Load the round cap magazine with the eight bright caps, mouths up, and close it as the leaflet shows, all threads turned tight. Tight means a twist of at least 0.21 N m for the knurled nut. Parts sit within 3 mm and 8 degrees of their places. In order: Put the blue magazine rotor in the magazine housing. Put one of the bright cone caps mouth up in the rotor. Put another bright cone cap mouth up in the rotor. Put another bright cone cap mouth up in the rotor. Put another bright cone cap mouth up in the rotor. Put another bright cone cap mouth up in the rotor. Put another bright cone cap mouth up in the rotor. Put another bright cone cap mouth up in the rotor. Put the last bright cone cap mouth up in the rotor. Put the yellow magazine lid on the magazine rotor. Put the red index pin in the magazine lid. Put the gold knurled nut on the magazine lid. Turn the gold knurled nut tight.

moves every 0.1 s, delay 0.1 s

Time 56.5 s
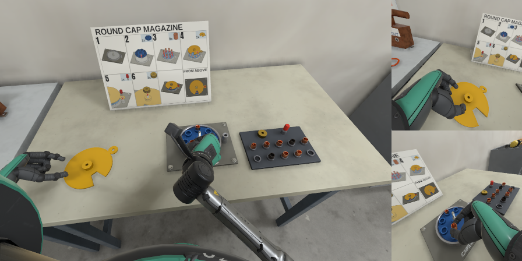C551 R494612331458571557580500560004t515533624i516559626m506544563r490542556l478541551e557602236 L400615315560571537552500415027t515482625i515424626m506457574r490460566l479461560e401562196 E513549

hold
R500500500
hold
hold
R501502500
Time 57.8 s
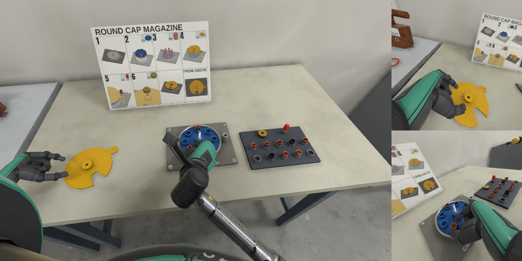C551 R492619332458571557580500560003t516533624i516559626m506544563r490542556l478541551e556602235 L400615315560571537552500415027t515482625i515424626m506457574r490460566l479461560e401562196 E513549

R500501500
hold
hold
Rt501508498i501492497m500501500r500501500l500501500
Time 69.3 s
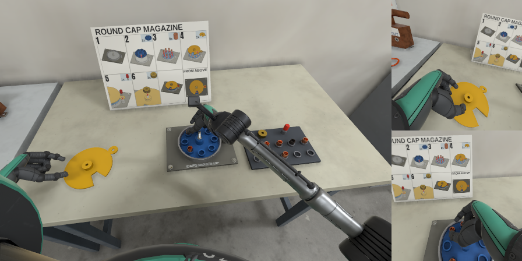C551 R494611349441580515524500597014t515526624i515568626m506544572r490541564l478540558e575588258 L400615315560571537552500415027t515482625i515424626m506457574r490460566l479461560e401562196 E513549

R548491484500502501500m500500502r500499501e538495476
R551495483500503501500l500499501e539492471
R552497483500503501500e538489469
R552498483500502501500e537486467
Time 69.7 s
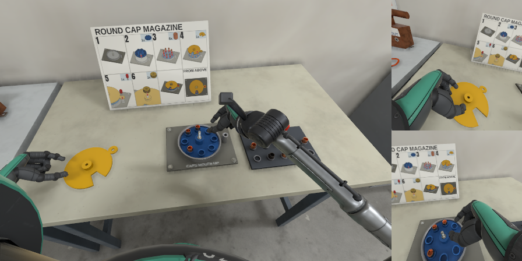C551 R512605343441579518528500596014t515526624i515568626m506543574r490540566l479539559e590586249 L400614315560571537552500415027t515482625i515424626m506457574r490460566l479461560e401562196 E513549

R551498483500502501500e536482466
R551498484501502501500e534478466
R551498484501503501500e533473466
R551498483500503501500e531469467
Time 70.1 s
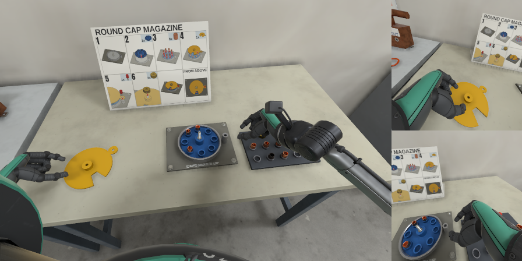C551 R534605336441578520532500595014t515526624i515568626m506543574r490540566l478539560e605579234 L400615315560571537552500415027t515482625i515424626m506457574r490460566l479461560e401562196 E513549

R551497483500502502500
R551497484500502502500
R551497484500503501500
R551498484
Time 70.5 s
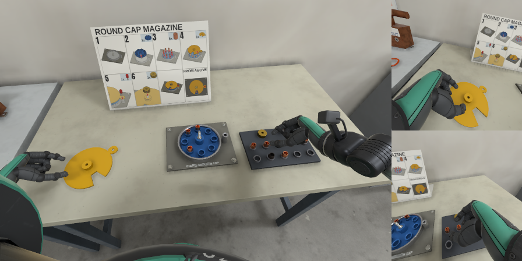C551 R556604329440577523536500593014t515526624i515568626m506543574r490540566l478539560e617563220 L400614315560571537552500415027t515482625i515424626m506457574r490460566l479461560e401562196 E513549

R544505486500502501500
R533517490501502501500
R518525495501502501500
R503525501500501500500
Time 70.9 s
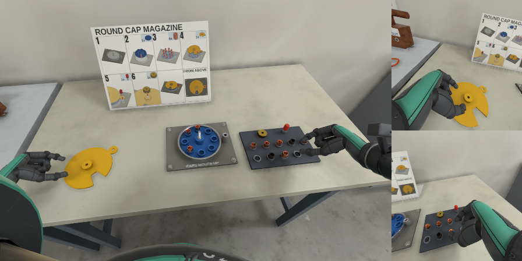C551 R574606323440576526539500592014t515526624i515568626m506543574r490540566l478539560e623548212 L400614315560571537552500415027t515482625i515424626m506457574r490460566l479461560e401562196 E513549

R495519503
R496509502
hold
hold
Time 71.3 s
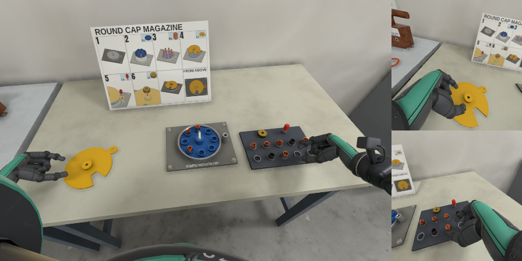C551 R575614324440576526540500592014t515526624i515568626m506543574r490540566l478539560e621553212 L400614315560571537552500415027t515482625i515424626m506457574r490460566l479461560e401562196 E513549

R497505504
R493511508
R490515509
R489516508
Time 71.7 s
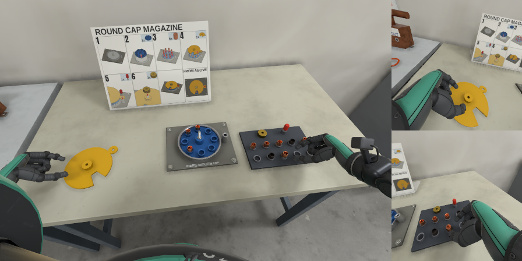C551 R573616325440576526540500592014t515526624i515568626m506543574r490540566l478539560e620557213 L400614315560571537552500415027t515482625i515424626m506457574r490460566l479461560e401562196 E513549

R490515506
R492510504
R496505502
R498502500
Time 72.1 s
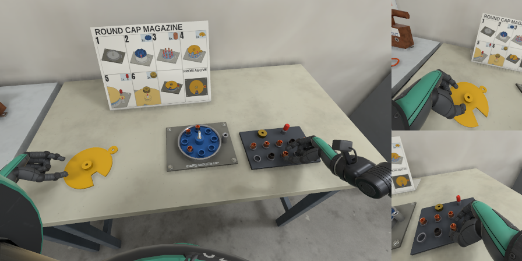C551 R569622328440576526540500592014t515526624i515568626m506543574r490540566l478539560e617565215 L400614315560571537552500415027t515482625i515424626m506457574r490460566l479461560e401562196 E513549

hold
hold
Rt500503500i500496500
Rt500505500i501494500
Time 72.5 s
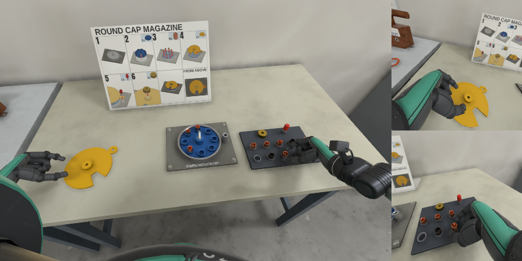C551 R569623328440576526540500592014t515526624i515567626m506543574r490540566l478539560e616566216 L400614315560571537552500415027t515482625i515424626m506457574r490460566l479461560e401562196 E513549

Ri501494500
Rt500504500i501494500
Rt499504500i500494500
Rt499504500i500494500
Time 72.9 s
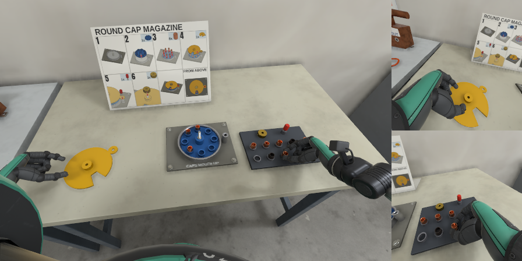C551 R569623328440576526540500592006t515531624i516560626m506544574r490540566l478539560e616566216 L400614315560571537552500415027t515482625i515424626m506457574r490460566l479461560e401562196 E513549

Rt500502499i500496498
Rt501507498i501492497m500500498r500500498l501501498
Rt502511496i502489495m500500497r500500497
Rt502512496i502489496m500500497r500500497l501500497
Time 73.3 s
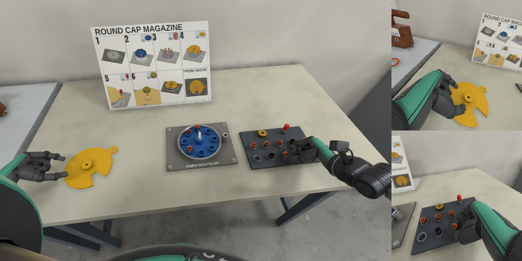C551 R569623328440576526540500592004t515532624i516558626m506544573r490540565l479539558e616565216 L400614315560571537552500415027t515482625i515424626m506457574r490460566l479461560e401562196 E513549

R500498500t501512496i502488496m500500497r500500497l501500497
R498490501t501512497m500500497r500500497
R495481502m500500497r500500497l500500498
R484479507500498500500m500500497r500500497l500500498
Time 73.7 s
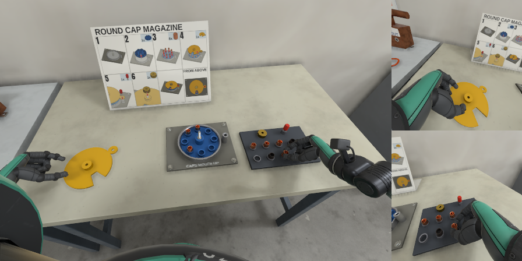C551 R568620328440576526540500592004t515533624i516558625m507544569r490540561l479539555e616565216 L400614315560571537552500415027t515482625i515424626m506457574r490460566l479461560e401562196 E513549

R472482512500496500500
R461487517500495500500m500500497r500501497l500501498e489519523
R454491519500494500500
R451495520499494501500m500500497l500501498
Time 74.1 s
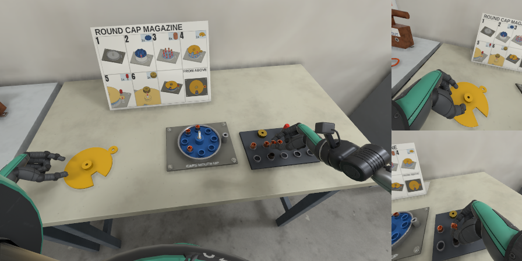C551 R555613334439576523535500594004t515533624i516558625m507544566r490540558l479540553e614569221 L400614315560571537552500415027t515482625i515424626m506457574r490460566l479461560e401562196 E513549

R450496520500494500500
R450495520500494500500m500501498r500501499l500501499
R450495520500494500500
R451495520500494500500
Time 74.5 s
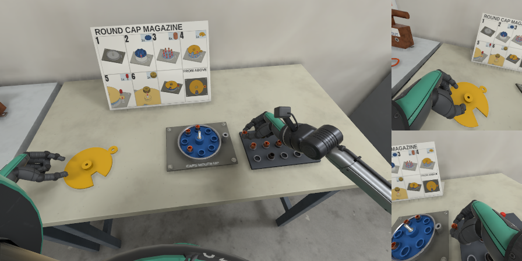C551 R534611342437576516526500597004t515533624i516558625m507545563r490541557l478541551e604580235 L400614315560571537552500415027t515482625i515424626m506457574r490460566l479461560e401562196 E513549

R452496520500494500500r499502499e472508534
R457498518500495500500e474504530
R463501515500496500500
R475508510500497500500
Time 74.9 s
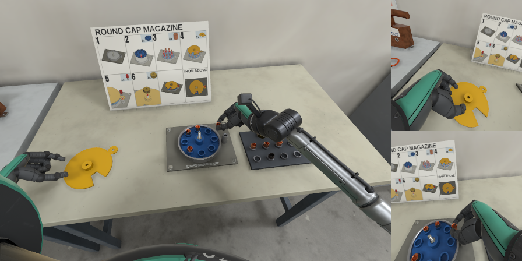C551 R514611350436576511517501599004t515533624i516558625m507545563r490543556l478542551e592584250 L400615315560571537552500415027t515482625i515424626m506457574r490460566l479461560e401562196 E513549

R486512505
R495509502
hold
hold
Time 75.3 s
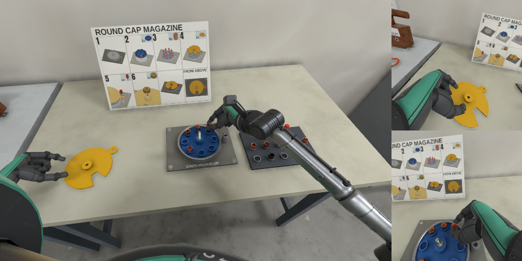C551 R508614352435576509515501599004t515533624i516558625m507545563r490543556l478542551e586585254 L400615315560571537552500415027t515482625i515424626m506457574r490460566l479461560e401562196 E513549

R500500500
R500501500
R500503499
R501506499
R501507499
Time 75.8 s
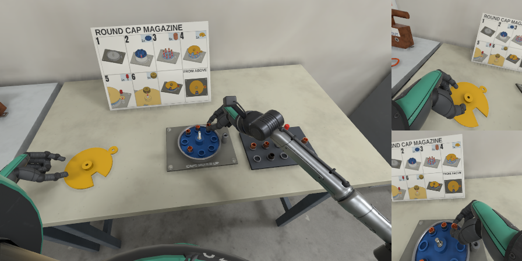C551 R508615352435576510515501599004t515533624i516558625m507545563r490543556l478542551e586586254 L400615315560571537552500415027t515482625i515424626m506457574r490460566l479461560e401562196 E513549

R500507500
R500507500
R500506500
R500505500
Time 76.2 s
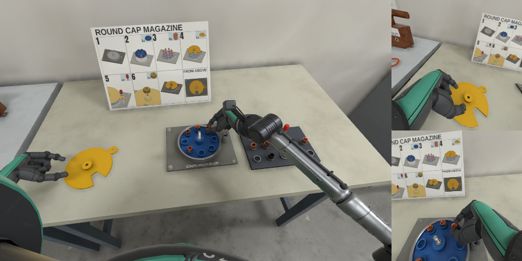C551 R508618352435576510515501599004t515533624i516558625m507545563r490543556l478542551e585586253 L400615315560571537552500415027t515482625i515424626m506457574r490460566l479461560e401562196 E513549

R500505500
hold
hold
hold
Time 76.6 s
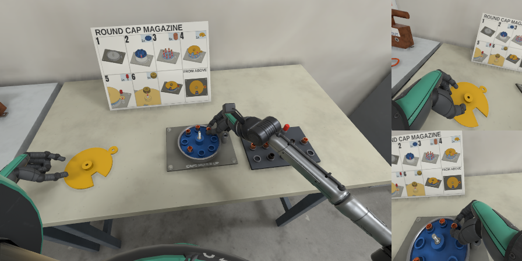C551 R508620352435576510515500599004t515533624i516558625m507545563r490543556l478542551e585587253 L400615315560571537552500415027t515482625i515424626m506457574r490460566l479461560e401562196 E513549

Rt501506498i501494498
Rt501500500i500499500
Rt500499500i500501500
Rt500499500i500502500
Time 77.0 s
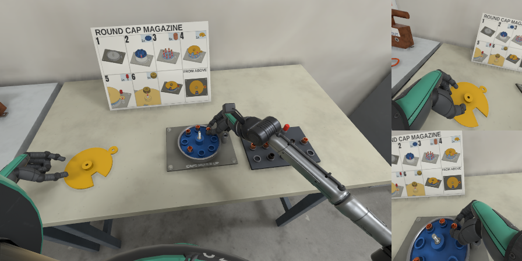C551 R508620352435576510515501599006t516531624i516559626m507545563r490543556l478542551e585587253 L400615315560571537552500415027t515482625i515424626m506457574r490460566l479461560e401562196 E513549

Rt500498500i500502500
Rt500497500i500503500
Rt499495500i499507500m500498503r500498504l500499503
Rt499497500m500499504r500499504
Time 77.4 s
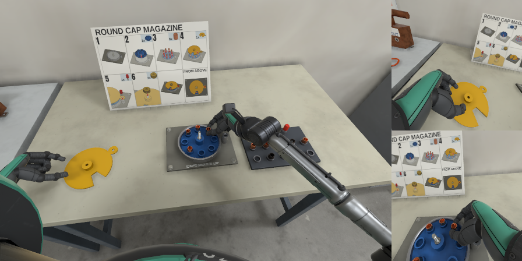C551 R508620352435576510515501599010t515529625i516562626m507545563r490543556l478542551e585587253 L400615315560571537552500415027t515482625i515424626m506457574r490460566l479461560e401562196 E513549

Rt500498500m500499508r500498507l501498506
hold
Rm499501504r500500503l500500503
Rm499500502r500500502l500500502
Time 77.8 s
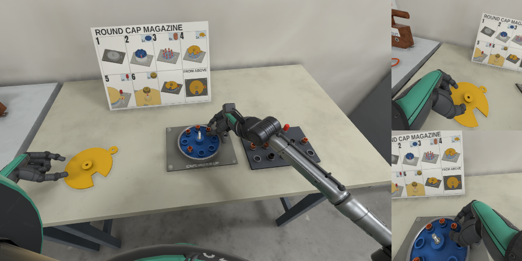C551 R508620352435576510515501599015t515526625i515568626m507543571r490541563l478539557e585587253 L400615315560571537552500415027t515482625i515424626m506457574r490460566l479461560e401562196 E513549

R501495499m500500502r500500502
R503485499m500500502
R512479496500502500500m500500502r500500502l501500501
R525479492500505499500
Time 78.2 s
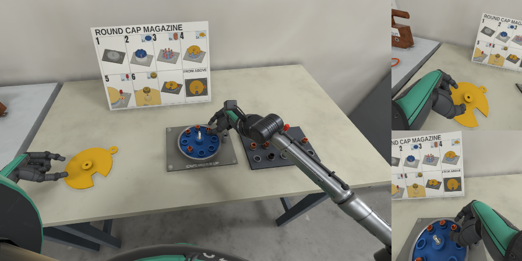C551 R509616352435576510516500599015t515526625i515568626m506543573r490541565l478539559e586586253 L400615315560571537552500415027t515482625i515424626m506457574r490460566l479461560e401562196 E513549

R537484487500509498500
R546489485500511497500e527493475
R551494483499512497500
R553496482498512497500
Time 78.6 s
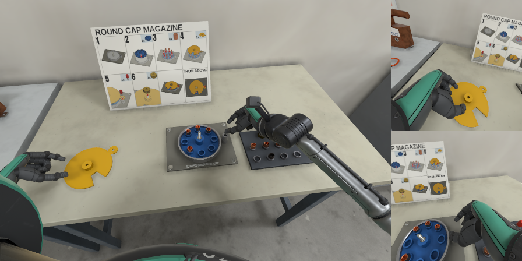C551 R526610347440578519529500596015t515526625i515568626m506543574r490541566l479539559e595584245 L400615315560571537552500415027t515482625i515424626m506457574r490460566l479461560e401562196 E513549

R552496482498512497500
R552495483499512497500
R553495483499512497500
R553495483498512497500e524477473
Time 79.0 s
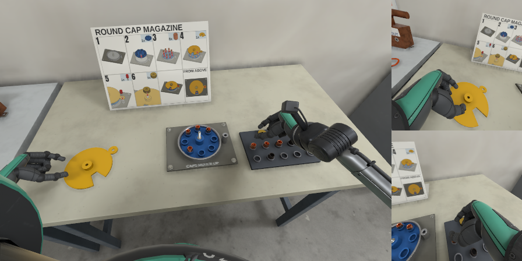C551 R549608339447581527546500589015t515526625i515568626m506543574r490541566l479539559e605579232 L400615315560571537552500415027t515482625i515424626m506457574r490460566l479461560e401562196 E513549

R550498484498512497500e521476476
R545502487498511497500
R532509493498508498500
R514517500499505499500
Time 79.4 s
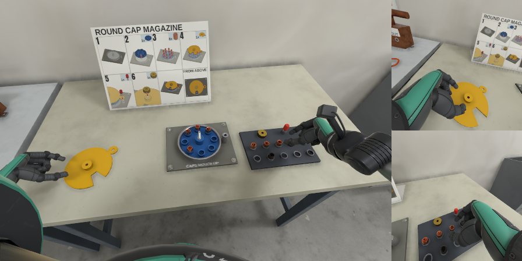C551 R569608333456583533560500580015t515526625i515568626m506543574r490541566l479539559e613570221 L400614315560571537552500415027t515482625i515424626m506457574r490460566l479461560e401562196 E513549

R501517504
R498509503
R499502501
hold
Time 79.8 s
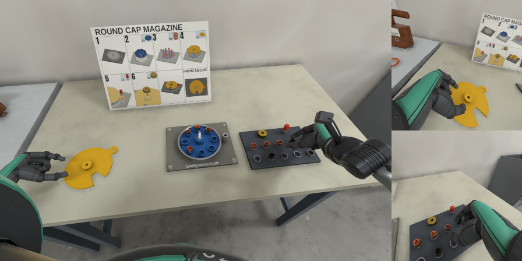C551 R571614334457584534562500578015t515526625i515568626m506543574r490541566l479539559e612572220 L400615315560571537552500415027t515482625i515424626m506457574r490460566l479461560e401562196 E513549

hold
R498505504
R496511509
R494516511
